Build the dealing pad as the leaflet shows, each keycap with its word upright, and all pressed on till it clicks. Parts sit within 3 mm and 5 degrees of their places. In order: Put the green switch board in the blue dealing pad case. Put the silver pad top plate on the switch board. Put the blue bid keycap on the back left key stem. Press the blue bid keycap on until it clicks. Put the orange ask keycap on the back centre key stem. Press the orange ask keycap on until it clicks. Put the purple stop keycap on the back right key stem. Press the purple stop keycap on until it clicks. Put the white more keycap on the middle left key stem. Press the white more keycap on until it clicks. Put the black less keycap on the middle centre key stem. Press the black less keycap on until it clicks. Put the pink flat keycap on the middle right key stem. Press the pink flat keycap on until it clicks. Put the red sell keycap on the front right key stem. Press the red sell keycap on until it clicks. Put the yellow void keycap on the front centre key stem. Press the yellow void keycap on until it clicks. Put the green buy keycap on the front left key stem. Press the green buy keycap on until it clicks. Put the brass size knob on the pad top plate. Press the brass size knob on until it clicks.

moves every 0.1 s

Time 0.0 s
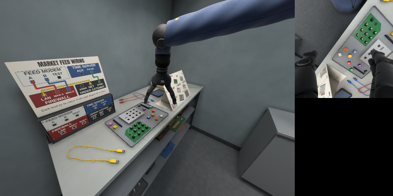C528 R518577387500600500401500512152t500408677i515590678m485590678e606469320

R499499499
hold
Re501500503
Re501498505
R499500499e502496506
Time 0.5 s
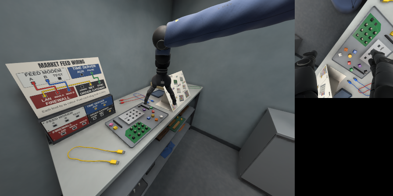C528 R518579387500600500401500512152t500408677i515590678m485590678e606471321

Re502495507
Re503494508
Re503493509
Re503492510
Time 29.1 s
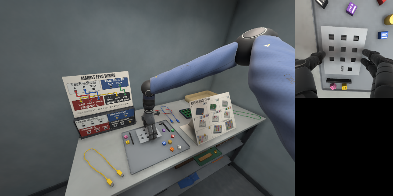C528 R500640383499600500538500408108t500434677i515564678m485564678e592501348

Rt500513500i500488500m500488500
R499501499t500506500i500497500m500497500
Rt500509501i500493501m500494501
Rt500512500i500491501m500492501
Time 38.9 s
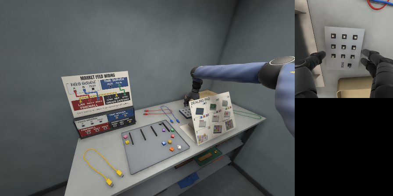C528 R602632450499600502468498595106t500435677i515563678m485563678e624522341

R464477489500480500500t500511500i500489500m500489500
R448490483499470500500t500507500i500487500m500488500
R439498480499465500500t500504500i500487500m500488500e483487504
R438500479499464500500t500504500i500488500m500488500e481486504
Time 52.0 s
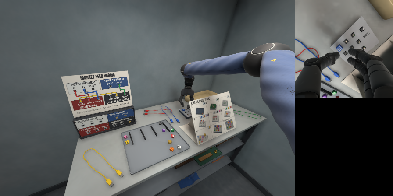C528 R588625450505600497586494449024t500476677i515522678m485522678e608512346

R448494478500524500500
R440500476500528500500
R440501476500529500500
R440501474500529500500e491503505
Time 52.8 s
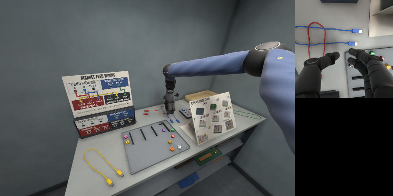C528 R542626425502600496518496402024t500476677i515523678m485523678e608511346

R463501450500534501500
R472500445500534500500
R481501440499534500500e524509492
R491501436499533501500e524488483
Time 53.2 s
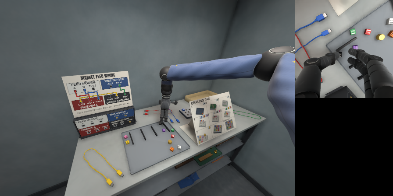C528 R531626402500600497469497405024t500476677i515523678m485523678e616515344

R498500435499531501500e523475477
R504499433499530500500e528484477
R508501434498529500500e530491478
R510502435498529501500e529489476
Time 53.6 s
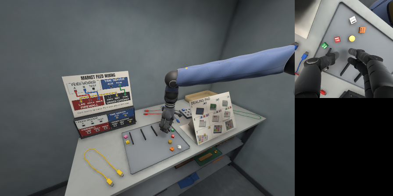C528 R533627376498600497432497427024t500476677i515523678m485523678e627507334

R510502437498528501500e527494478
R508511445499524500500e525507486
R506521457499518500500e519517495
R503525474498510500500e511519502
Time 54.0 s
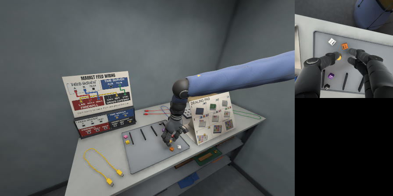C528 R536633355497600498413497451024t500476677i515523678m485523678e636507329

R501522489498504500500e505517505
R499513497499501500500
R499505499
hold
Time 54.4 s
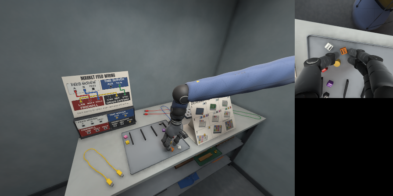C528 R537638354497600497412496453024t500476677i515523678m485523678e636511330

hold
hold
R499504500
R498509500501499500500
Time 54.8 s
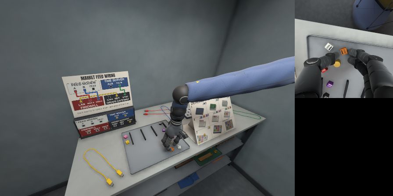C528 R537640354497600497412496453024t500476677i515523678m485523678e636512330

R498512500
R499510499
R499506499
hold
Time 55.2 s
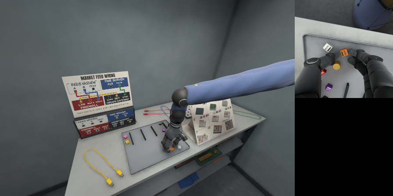C528 R536643354497600498412496452024t500477677i515523678m485523678e636515332

hold
Rt500505500i500495500m500494500
hold
Rt500505500i500495500m500494500
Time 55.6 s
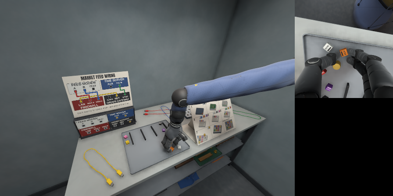C528 R536643355497600498412497452018t500479677i515520678m485519678e636515332

Rt500501500i500499500m500498500
Rt500504499i500497499m500497499
Rt500505498i500496498m500497498
Rt500506498m500496498
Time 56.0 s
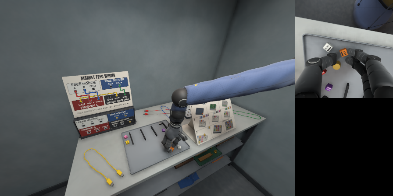C528 R536643355497600498412497452013t500481676i515518678m485515678e636515332

Ri500496499
Rt500504499m500499500
hold
hold
R499486500500501500500
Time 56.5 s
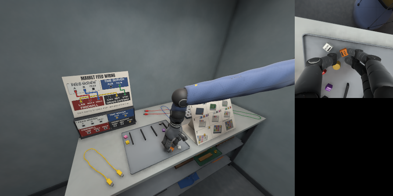C528 R536643354497600498412496452011t500482676i515518678m485513677e636515332

R498472504500502500500e504484490
R497461518500508500500e500478490
R495460533499515500500e495481495
R494472549499521500500e489491504
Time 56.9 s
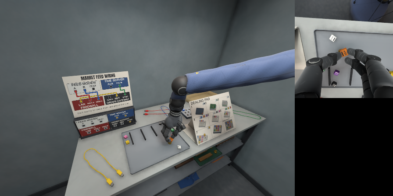C528 R535628365496600498406496466011t500482676i515519678m485513677e635507329

R493488558500524500500e483502513
R493497562500526499500e478508519
R493498562501526499500i500494498e477510520
R494498562501527499500e478511519
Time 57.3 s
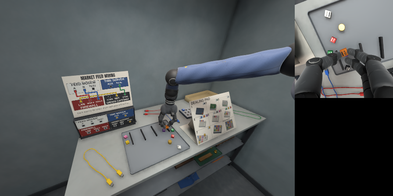C528 R533626390496600498400496502011t500482676i515518678m485513677e626508335

R498499562501528500500e477512519
R505499561501529500500e476506516
R511499560502531499500e475498512
R519498558502532499500e480502511
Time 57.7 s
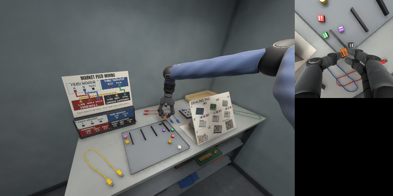C528 R536626416496600499410497544011t500482676i515518678m485513677e616509342

R527498555502532499500e488510510
R537499550502532499500
R544500543501532499500
R550499537501531499500
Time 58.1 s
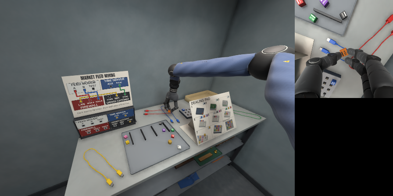C528 R552626436496600500439498579011t500482676i515518678m485513677e613514345

R554499531502529499500e508512501
R557499526502528499500e506501498
R558498523501527499500e504501498
R558498522501526499500e504509501
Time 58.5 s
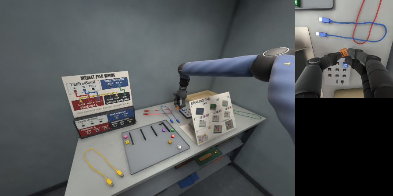C528 R575626447497600502474498597011t500482676i515518678m485513677e616515344

R557500522501526499500e503517505
R553503520501524498500e500519507
R544506517501520498500e497519508
R527512510501512499500
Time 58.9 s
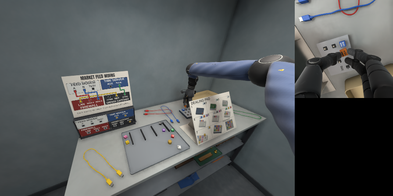C528 R596628456499600503506497600011t500482676i515518678m485513677e617521345

R512515504501506499500
R502510500
hold
hold
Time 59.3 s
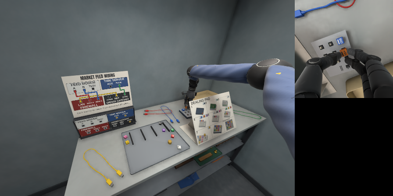C528 R598632456499600503509497600011t500482676i515518678m485513677e618525346

R499499498
hold
R499499499
hold
hold
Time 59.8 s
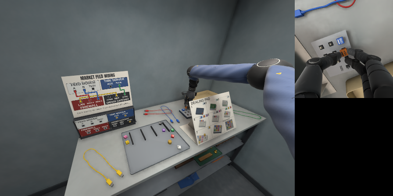C528 R598632456500600503509497600011t500482676i515518678m485513677e618525346

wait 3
R499498498
hold
hold
R499498499
hold
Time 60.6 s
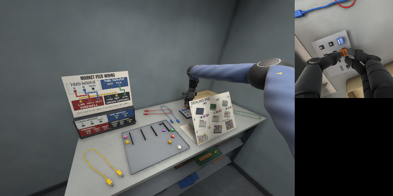C528 R598632456500600503509497600011t500482676i515518678m485513677e618525346

R499501499
R500506499
R500510499
R500510499501500499500
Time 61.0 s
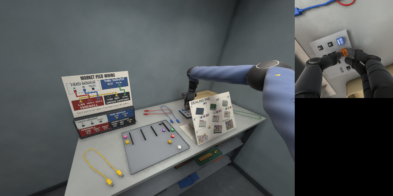C528 R598635456500600503509497600011t500482676i515518678m485513677e618526346

R499506499
R499502498
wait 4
Rt500502500i500495499
Rt500501500i500498500
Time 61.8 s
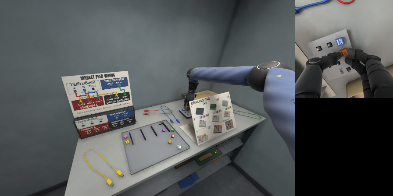C528 R598637456500600504509496600011t500482676i515518678m485513677e619527346

Rt500499500i500501500m500501500
Rt500498500i500502500m500503500
Rt500497500i500503500m500504500
hold
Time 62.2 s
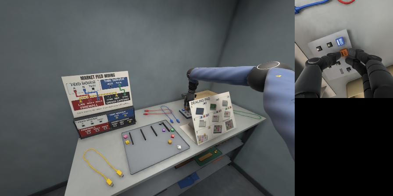C528 R598637456500600504509496600017t500479676i515521679m485516677e619527346

hold
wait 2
R499495499
R499492499
R499489499m500502501
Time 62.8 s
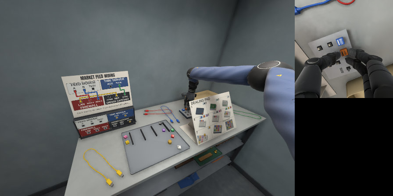C528 R598635456500600504509496600018t500479676i515522679m485517677e619527346

R499489499t500499500m500503501
R499489499m500503501
R499490499
R499493499m500502500
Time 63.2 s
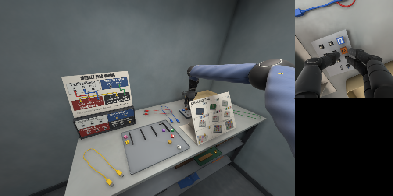C528 R598632456500600504509496600020t500478676i515522679m485520678e619525345

hold
Rm500501500
R499498499
R498498500
R497497505
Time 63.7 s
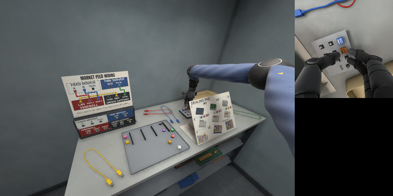C528 R598631457500600504509496600021t500478676i515522679m485521678e619525345

R496497511e480506511
R496498514e476508513
R495499513e477509512
R497502508
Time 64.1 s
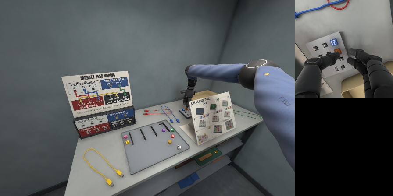C528 R597631462500600504509496600021t500478676i515522679m485521678e612526349

R498503502
R500506498
R499507497501501500500
R499507498
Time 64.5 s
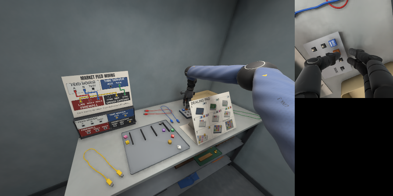C528 R597633462500600504509496599020t500479676i515522679m485521678e611528350

R498508498t500499501
R498508499t500498501
Rt500496502
R498502501
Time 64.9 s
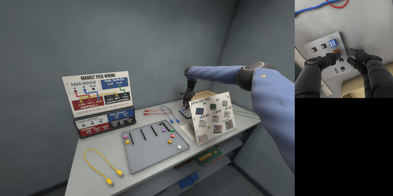C528 R597634463500600504509496599019t500480675i515522679m485521678e611528351

R499496501t500495502
R498491500t500495502
R498488499
R499489498t500501500
